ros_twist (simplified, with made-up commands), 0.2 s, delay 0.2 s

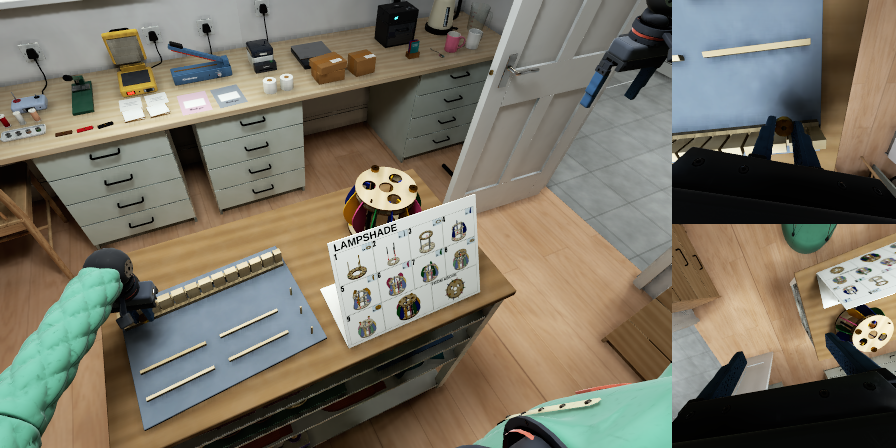R 630 -390 537, 0 0 -100, 0 100 0, 110. L 668 695 82, 0 0 -100, 15 99 0, 23. Base. Camera 107 410 970, 61 -22 -76, -31 -95 3

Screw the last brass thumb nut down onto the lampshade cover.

right_twist: {linear: {x: 0.000, y: 0.000, z: 0.000}, angular: {x: 0.00, y: 0.00, z: 0.00}}
right_gripper: {position: 0.110}
left_twist: {linear: {x: 0.003, y: -0.005, z: 0.250}, angular: {x: 0.00, y: 0.00, z: 0.00}}
left_gripper: {position: 0.012}
cmd_vel: {linear: {x: 0.000, y: 0.000}, angular: {z: 0.00}}
